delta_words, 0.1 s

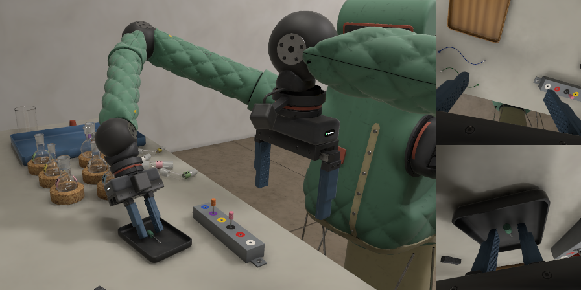R -132 453 751, 39 81 -44, 74 1 67, 28. L 111 261 540, 0 100 0, -60 0 80, 110. Camera 474, 1 33 94, 100 -2 0

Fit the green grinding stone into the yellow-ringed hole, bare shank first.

R up 1 close 28 L right 0
